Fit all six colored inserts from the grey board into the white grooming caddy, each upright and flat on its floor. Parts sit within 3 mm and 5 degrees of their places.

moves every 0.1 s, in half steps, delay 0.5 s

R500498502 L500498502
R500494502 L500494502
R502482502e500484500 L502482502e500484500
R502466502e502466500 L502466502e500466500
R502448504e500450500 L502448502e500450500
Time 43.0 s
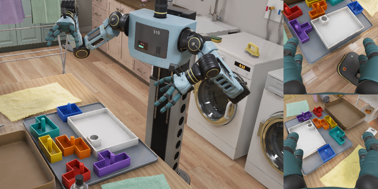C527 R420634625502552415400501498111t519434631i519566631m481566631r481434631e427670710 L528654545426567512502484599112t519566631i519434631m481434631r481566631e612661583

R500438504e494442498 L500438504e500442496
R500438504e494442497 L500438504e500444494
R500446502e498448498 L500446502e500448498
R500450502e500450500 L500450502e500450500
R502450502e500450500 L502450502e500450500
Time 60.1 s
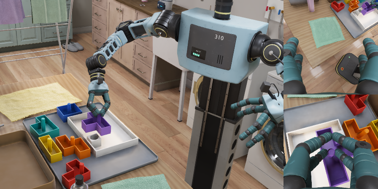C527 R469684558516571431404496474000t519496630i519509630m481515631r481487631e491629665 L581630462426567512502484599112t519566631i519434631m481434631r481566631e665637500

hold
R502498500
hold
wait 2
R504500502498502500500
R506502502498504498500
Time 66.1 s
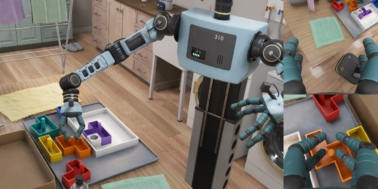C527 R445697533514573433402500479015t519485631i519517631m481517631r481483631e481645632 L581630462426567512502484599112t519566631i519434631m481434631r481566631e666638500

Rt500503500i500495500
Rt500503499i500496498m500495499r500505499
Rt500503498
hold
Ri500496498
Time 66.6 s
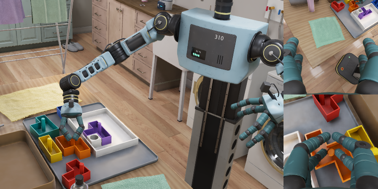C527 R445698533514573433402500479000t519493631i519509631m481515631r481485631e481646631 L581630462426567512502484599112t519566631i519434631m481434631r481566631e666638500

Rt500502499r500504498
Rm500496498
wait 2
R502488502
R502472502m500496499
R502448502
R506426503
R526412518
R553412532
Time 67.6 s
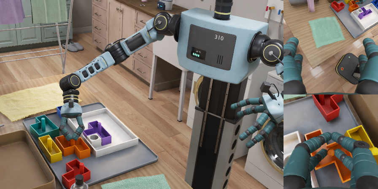C527 R445698533514573433402500479000t519495631i519508631m481514631r481486631e481646631 L581630462426567512502484599112t519566631i519434631m481434631r481566631e666638500

R580432550
R597452558
R610474563
R617488563e523434580
R619498562500498496500e548482574
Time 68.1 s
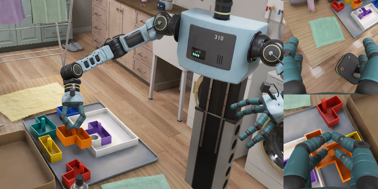C527 R448684534514573433402500480000t519495631i519508631m481514631r481486630e479641636 L581630462426567513502484599112t519566631i519434631m481434631r481566631e666638500

R615502563
R601510562500500498500r500504499
R587518555
R555536538
R526548518i500497498
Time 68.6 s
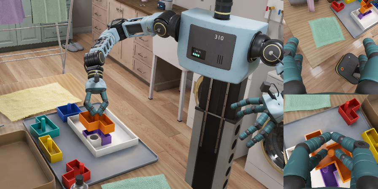C527 R468676546513573433402499480000t519495631i519508631m481514631r481486630e481625656 L581630462426567513502484599112t519566631i519434631m481434631r481566631e665638500

R506546505
R500534502
Rt500501499
R502506504
hold
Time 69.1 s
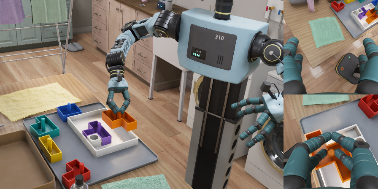C527 R490680558514573433402500480000t519495631i519508631m481514631r481486631e497630669 L581630462426567512502484599112t519566631i519434631m481434631r481566631e665637499

Rt500502499
Ri500496499
hold
hold
hold
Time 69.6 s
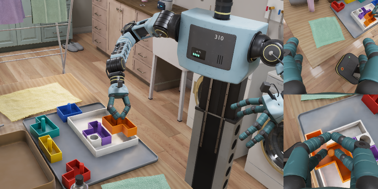C527 R490686558514573433402501480000t519494630i519508630m481514631r481486631e497631668 L581630462426567512502484599112t519566631i519434631m481434631r481566631e665637499

R500500502498500502500
R500504502
R500512502498502502500
R500520502e496498498
R502526502i500497499e494500495
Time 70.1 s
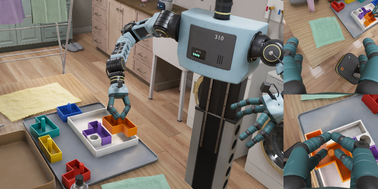C527 R490686558514573433402501480000t519494630i519507630m481514631r481486631e497631668 L581630462426567512502484599112t519566631i519434631m481434631r481566631e665637499

R502528502e496504494
R500530502
R500530502500498500500
R500526502
R502520502
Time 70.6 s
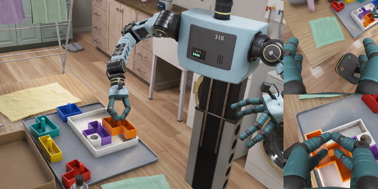C527 R490688558513572432402499480000t519494630i519507631m481514631r481486631e498632668 L581630462426567512502484599112t519566631i519434631m481434631r481566631e665637499

hold
hold
hold
hold
Rt500498500i500501499m500499499r500502499
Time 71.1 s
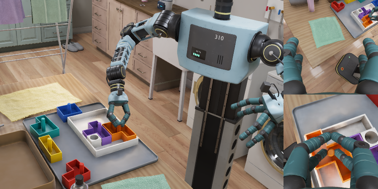C527 R490695558514572432402499480000t519494630i519507631m481514631r481486631e497633667 L581630462426567512502484599112t519566631i519434631m481434631r481566631e665637499

Rt500490501i500508500m500503500r500497500
Rt500486500i500513500m500506500r500494500
Rt500488501i500512501m500506501r500494501
Rt500493500m500505500
R500500502r500498500
Rm500501500
R500496502
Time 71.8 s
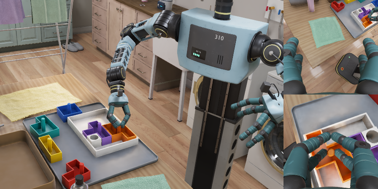C527 R490696558514572432402499480002t519491631i519509630m481515631r481485631e497634667 L581630462426567512502484599112t519566631i519434631m481434631r481566631e665637499

R500478502
R500458498500502500500t500498500i500503500m500502500r500497500
R490446473500512500500
R478448446500524500500i500502500m500502500
R463460419500536500500
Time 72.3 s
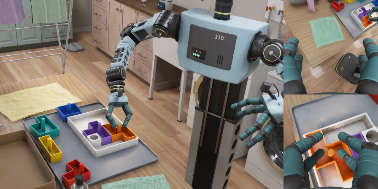C527 R490696558514572432402499480026t519479631i519521631m481521631r481479631e497634667 L581630462426567512502484599112t519566631i519434631m481434631r481566631e665637499

R456472405498542500500
R454484397498544500500
R455492395498544500500
R455496395498546500500
R457496395498546500500
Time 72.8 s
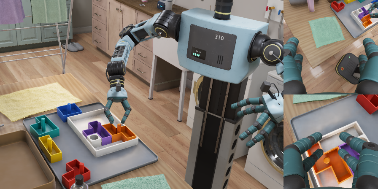C527 R487687552507573432401499489030t519477631i519523631m481523631r481477631e495635665 L581630462426567512502484599112t519566631i519434631m481434631r481566631e665637499

R457498395500546500500
R457498397500546500500
R456502397498546500500
R458506399498544500500
R460512405498542500500e522496374
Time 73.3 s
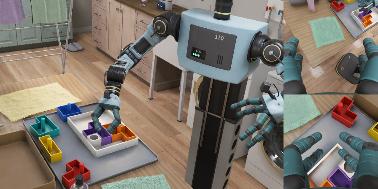C527 R475685528484572433403500523030t519477631i519523631m481523631r481476631e495655643 L581630462427567512502484599112t519566631i519434631m481434631r481566631e665637499

R465518415500538502500e519486386
R475526436500528502500e517484414
R485532459500518502500e516488445
R493524483500510500500
R498514496
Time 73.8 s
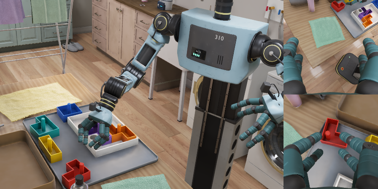C527 R465685507464572441415500553030t519477631i519523631m481523631r481476631e501664612 L581630462427567512502484599112t519566631i519434631m481434631r481566631e666637500

hold
R500502504
hold
hold
hold
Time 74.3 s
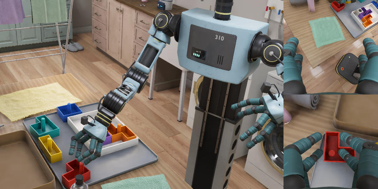C527 R459690493451572451428500570030t519477631i519523631m481523631r481476631e504661594 L581630461426567512502484599112t519566631i519434631m481434631r481566631e666638500

R498500504
hold
R498500504
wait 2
R498510504
R498522504498500500500t500505500i500495500m500495500r500505500
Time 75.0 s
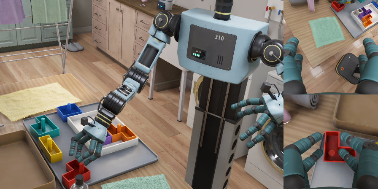C527 R459691493452572451428500570030t519477631i519523631m481523631r481476631e504661594 L581630462426567513502484599112t519566631i519434631m481434631r481566631e666638500

R498530504
R498530504t500505500i500495500m500495500r500505500
R500522502t500505500i500495500m500495500r500505500
R500516502t500505500i500495500m500495500r500505500
Rt500505500i500495500m500495500r500505500
Rt500505500i500495500m500495500r500505500
R498500504t500505500i500495500m500497500r500502500
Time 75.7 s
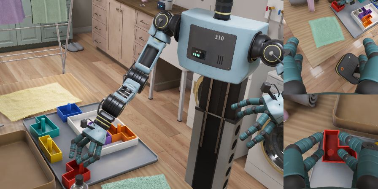C527 R458694493451572450428500570024t519480631i519520631m481520631r481479631e505661594 L581630462426567513502484599112t519566631i519434631m481434631r481566631e666638500

Rt500505500i500495500m500500499r500500499
Rt500505500i500495500m500500499r500500499
Rt500505500i500495500
Rt500501500i500499500m500499500r500501500
Rt500502498i500495497m500493498r500506498
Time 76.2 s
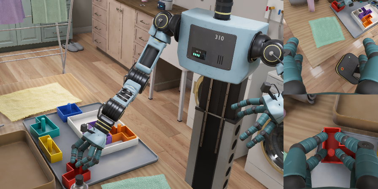C527 R458698493451572450428500570009t519488631i519513631m481514631r481485631e505662594 L581630462426567513502484599112t519566631i519434631m481434631r481566631e666638500

Rt500505497i500490495m500489496r500511496
Rt500507496i500488494m500487495r500513495
Rt500501500i500497499m500496499r500504499
Rt500501500r500504499
hold
Rt500502499
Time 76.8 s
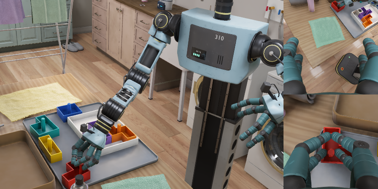C527 R458698493451572450428500570000t519494631i519508631m481514631r481485631e505662594 L581630462426567513502484599112t519566631i519434631m481434631r481566631e666638500

hold
R500498502
R500488504498500504500
R502472504497500506500
R502448504495500508500m500495498
R503426508495498510500e487498509
R507410532497488510500
R513410557501474508500
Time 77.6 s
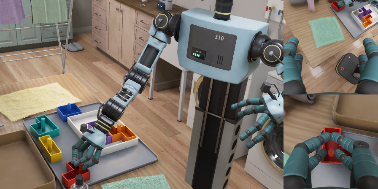C527 R458698493451572450428500570000t519494631i519507631m481514631r481486631e505662594 L581630462426567513502484599112t519566631i519434631m481434631r481566631e666638500

R519430583502464506500
R522454597502458504500
R524478602502454502500e462486627
R524490602502452500500e463472633
R524498602502452500500e465456635
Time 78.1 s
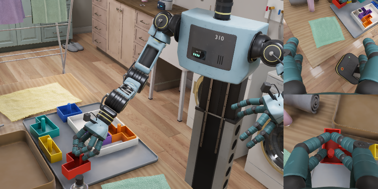C527 R459686494448567447427497568000t519494631i519507631m481513631r481485631e504662598 L581630461426566513502484599112t519566631i519434631m481434631r481566631e666638500

R524500602500452500500
R524500602500452500500
R524500602500452500500
R524500602500454500500
R524500602500454498500e494400601
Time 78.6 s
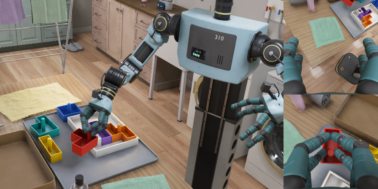C527 R464675515465566434409494542000t519494631i519507631m481513631r481485631e496661623 L581630462426566513502484599112t519566631i519434631m481434631r481566631e666638500

R526498600500454498500e515422583
R524498600500452500500e538454567
R524498600500452500500e555482556
R524498602500452500500
R525500604500454500500
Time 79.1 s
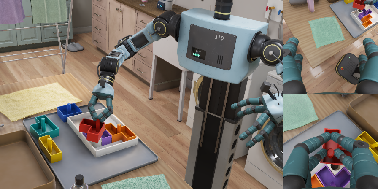C527 R471676537491567426400493506000t519494631i519507631m481513631r481485631e491644653 L581630462426566513502484599112t519566631i519434631m481434631r481566631e665638500

R523502605500454500500
R522506599500456500500e545514516
R521512587500460500500e537518507
R515530559502472500500e522516502
R509546531
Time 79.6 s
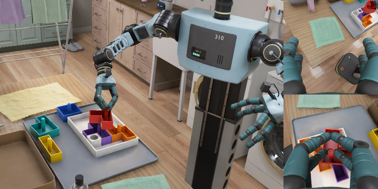C527 R477675558516567427404494473000t519494631i519507631m481513631r481485631e500634669 L581630462426567513502484599112t519566631i519434631m481434631r481566631e665637500

R503546512502494500500
R498534504
hold
R500506504
hold
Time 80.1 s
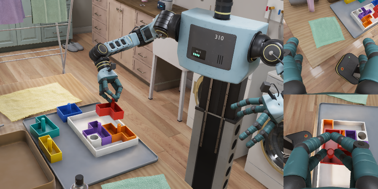C527 R483678580540566437419493442000t519494631i519507631m481513631r481485631e511637673 L581630462426567513502484599112t519566631i519434631m481434631r481566631e665637499

hold
hold
hold
hold
R502498500
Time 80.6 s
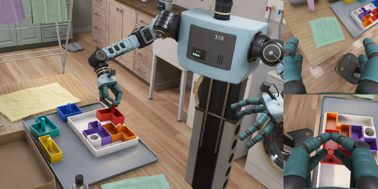C527 R483684581541567438420494440000t519494631i519507631m481513631r481485631e511638672 L581630462426567512502484599112t519566631i519434631m481434631r481566631e665637499

R504498500
hold
hold
hold
R500502502502500496500
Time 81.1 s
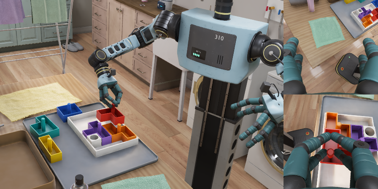C527 R483685581541567438420494440000t519494631i519507631m481513631r481485631e511638672 L581630462426567512502484599112t519566631i519434631m481434631r481566631e665638499

R500502502503498492500
R500502500503498490500
R500502500501498492500
Rt500501499i500498498
hold
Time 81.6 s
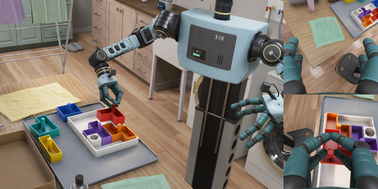C527 R483684581541567438420494440000t519494631i519507631m481513631r481485631e511638672 L581630462426567512502484599112t519566631i519434631m481434631r481566631e665638499

Rt500502499i500497498
Ri500497499
hold
hold
R500504502
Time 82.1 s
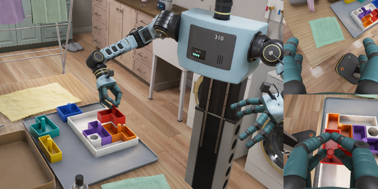C527 R483685581546565440421500439000t519494630i519507630m481513631r481485631e508638671 L581630462426567512502484599112t519566631i519434631m481434631r481566631e665638499

R502508502502500502500
R502514502
R502520502
R500526502
R500528500
R502532502
R502530502
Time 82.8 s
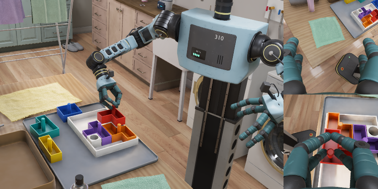C527 R483686581546566440421500439000t519494630i519507630m481513631r481485631e508638671 L581630462426567512502484599112t519566631i519434631m481434631r481566631e665638499

R502526502
R500518502
R500510502
hold
hold
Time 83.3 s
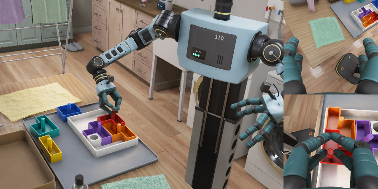C527 R483693581546566441421500439000t519494630i519507630m481513631r481485631e507640670 L581630462426567512502484599112t519566631i519434631m481434631r481566631e665637499

R502500502
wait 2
Rt500498500i500501500m500499499r500502499
Rt500491501i500508501m500504500r500497500
Rt500486501i500513501m500507500r500494500
Rm500507500r500494500
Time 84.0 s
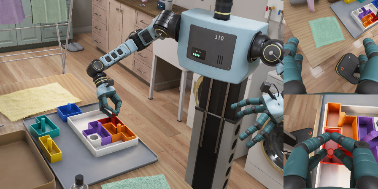C527 R483696581546566441421500439000t519494630i519507630m481513631r481485631e507641669 L581630462426567512502484599112t519566631i519434631m481434631r481566631e665638499

Ri500508500
Rm500502500
Rt500499500
R502496502
R502478502
R498460498t500497500i500502500m500503500r500498500
R476448480498504500500e476486496
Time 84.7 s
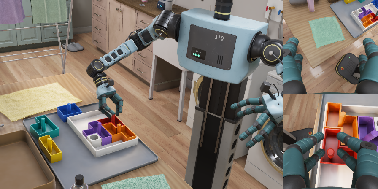C527 R483696581546566441421500439023t519480631i519519631m481520631r481480631e507641669 L581630462426567512502484599112t519566631i519434631m481434631r481566631e665638499

R452448458498510498500t500498500i500502500m500502500r500498500
R431458435498514498500
R415472423498518498500
R409484417498520500500
R407492417498522500500
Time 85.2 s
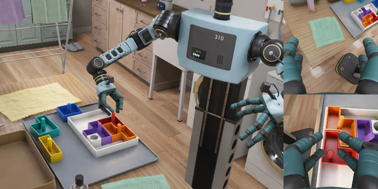C527 R483692581545566441421500439028t519478631i519522631m481522631r481478631e508640669 L581630462426567512502484599112t519566631i519434631m481434631r481566631e665638499

R407496417498524500500
R407498415496524500500
R407498415496522500500
R407498413498522500500
R407502413498522500500
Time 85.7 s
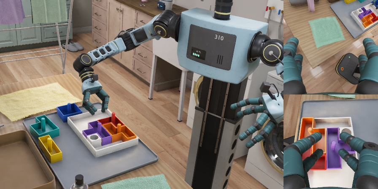C527 R467685567540565436415500448031t519476631i519523631m481523631r481477631e494639661 L581630462427567512502484599112t519566631i519434631m481434631r481566631e665637499

R409506415498522502500
R417512420498522502500
R426518430498520502500
R446526448500514502500
R465530465500510502500
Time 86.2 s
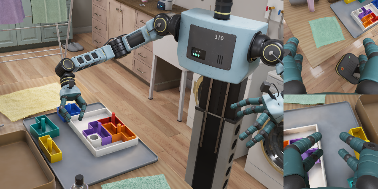C527 R443684546528563428407501464031t519476631i519524631m481523631r481477631e483643641 L581630462427567512502484599112t519566631i519434631m481434631r481566631e666638500

R484524481
hold
hold
hold
hold
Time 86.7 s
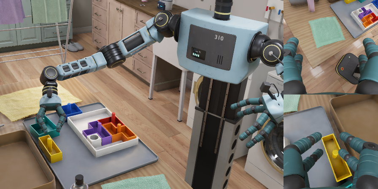C527 R426688530519562424403501477031t519476631i519524631m481523631r481477631e478643617 L581630462426567512502484599112t519566631i519434631m481434631r481566631e666638500

R502510502
R502520502502502500500t500506500i500495500m500495500r500505500
R502528504
R502528504t500506500i500495500r500505500
R502524504t500506500i500495500m500495500r500505500
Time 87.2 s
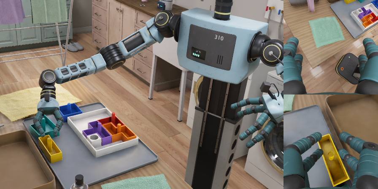C527 R424691528517563424402500479031t519476631i519524631m481523631r481477631e477643612 L581630462426567512502484599112t519566631i519434631m481434631r481566631e666638500

R502516502t500506500i500495500m500495500r500505500
R502508500t500506500i500495500r500505500
R500502502500500502500t500506500i500495500m500495500r500505500
Rt500506500i500495500m500500501r500505500
Rt500506500i500495500m500501500r500500499
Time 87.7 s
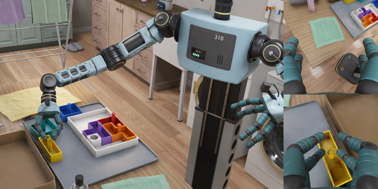C527 R424695528516563424402501480020t519482631i519519631m481519631r481481631e478643611 L581630462426567512502484599112t519566631i519434631m481434631r481566631e666638500

R502500502i500495500r500500499
Ri500495500
Ri500495500
Rt500504498i500496498m500494498r500504499
Ri500496497m500493498r500505498
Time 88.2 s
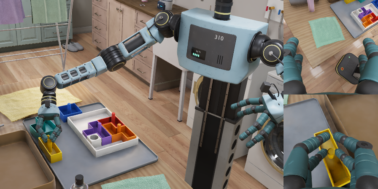C527 R424697528516563424402500479002t519492631i519511631m481516632r481486632e478644610 L581630462426567512502484599112t519566631i519434631m481434631r481566631e666638500

Rm500494498
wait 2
R502486502
R502472502
R502448502
R504428504500502500500
R515412507500512500500
R529410510500522500500e499496586
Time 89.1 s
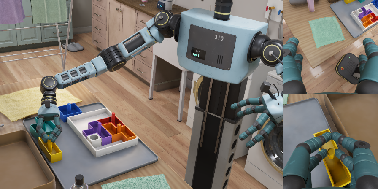C527 R424698528516564424402500480000t519496631i519508631m481515631r481487630e478644610 L581630462426567512502484599112t519566631i519434631m481434631r481566631e666638500

R543426511498532498500e506494598
R553450512498538498500
R557474511498542498500
R559488511498542498500
R559494509498542498500t500502499
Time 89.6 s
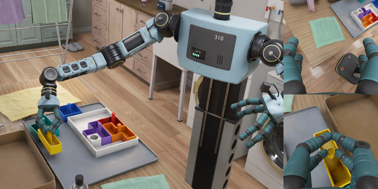C527 R424686529513564424402500482000t519496631i519508631m481515631r481487630e478643617 L581630462426567513502484599112t519566631i519434631m481434631r481566631e666638500

R559496509498540498500i500496499
R557498509498542498500
R555498512498542500500
R555498512498544500500
R553498512498544500500i500497498
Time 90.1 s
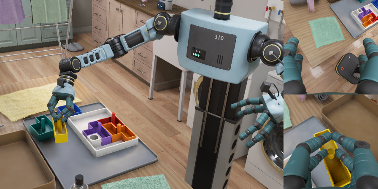C527 R435676531490564424401499512000t519496631i519508631m481515631r481487630e480641638 L581630462426567513502484599112t519566631i519434631m481434631r481566631e666638500

R551498512500544500500
R551498512500544500500
R553500512500544500500
R553500512500544500500e551550462
R553500514500544500500e547544456
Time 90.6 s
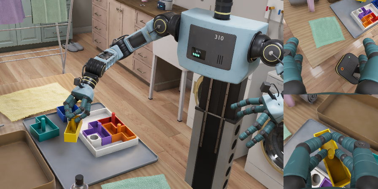C527 R447675533466564431410500543000t519495631i519508631m481515631r481486630e487646645 L581630462426567513502484599112t519566631i519434631m481434631r481566631e666637500

R553500512500544500500
R555502512500544500500
R555502512502544500500
R555502512502544500500
R555506512502542498500
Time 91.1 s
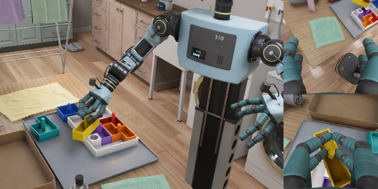C527 R458675536445563446430500571000t519496631i519509630m481515631r481486630e499659639 L581630462427567512502484599112t519566631i519434631m481434631r481566631e666637500

R551514510500540498500e572526446
R547522508500536500500e582522453
R533536507502526500500e578516472
R519546507502514500500e563510491
R506544505e546504502
